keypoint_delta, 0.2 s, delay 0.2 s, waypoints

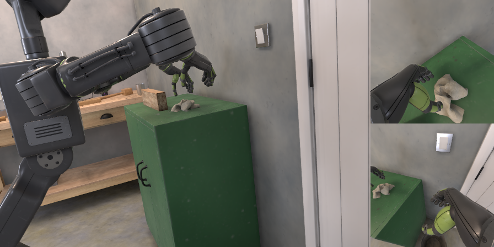R 18 99 1022, -23 82 52, 91 0 41, 65, tips 15 7 124, 21 87 126, 4 87 126, -13 86 121, -27 88 109. L -36 185 1457, 1 100 0, -90 1 -43, 68, tips 15 -5 124, 21 -88 125, 4 -88 125, -13 -89 122, -27 -91 109. Camera 1172, -3 23 97, 99 14 0

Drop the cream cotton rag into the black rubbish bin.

R500499501495501498503501501t500500500i500501500m500500500r500500500l500500500 L499530500513500505491500495t500493500i500506500m500506500r500506500l500507501
